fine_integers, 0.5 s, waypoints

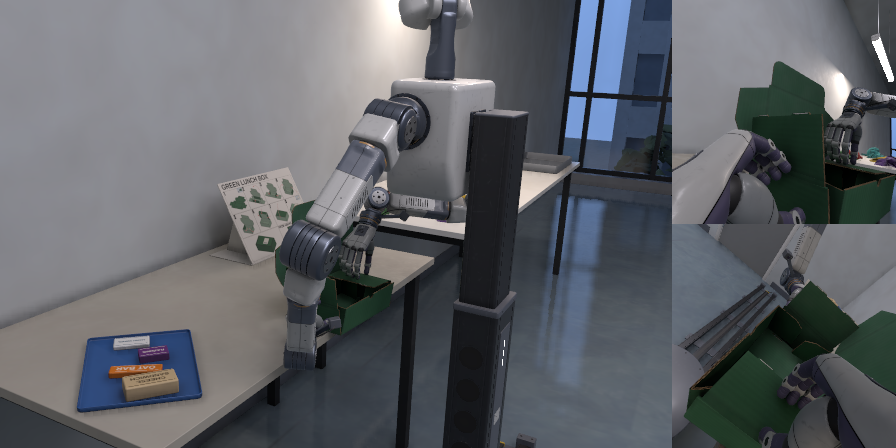R 288 -99 876, 1 4 -100, 0 100 4, 37, tips 21 21 124, 20 73 125, 4 73 125, -12 74 122, -27 77 109. L 262 166 849, 4 -94 -35, -72 21 -66, 40, tips 15 -19 124, 21 -75 125, 4 -74 125, -12 -75 122, -27 -77 109. Base. Camera -541 1512 1509, 48 -84 -26, -86 -50 3
28794,-9856,87611,-10,31289,580,3708,2124,2103,12389,2041,7296,12500,377,7326,12529,-1239,7435,12165,-2719,7712,10936,26171,16569,84892,9243,-20934,14841,4010,1494,-1949,12449,2086,-7491,12529,379,-7426,12543,-1239,-7475,12201,-2724,-7655,10893,0,0,0

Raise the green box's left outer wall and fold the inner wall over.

28987,-9920,86411,-74,31342,827,3698,1536,2181,12447,2088,7279,12563,380,7308,12493,-1241,7466,12152,-2751,7626,10929,27925,13540,87392,5226,-23845,15413,4006,1475,-1919,12447,2095,-7633,12550,377,-7408,12538,-1241,-7469,12204,-2715,-7578,10939,-1,60,1
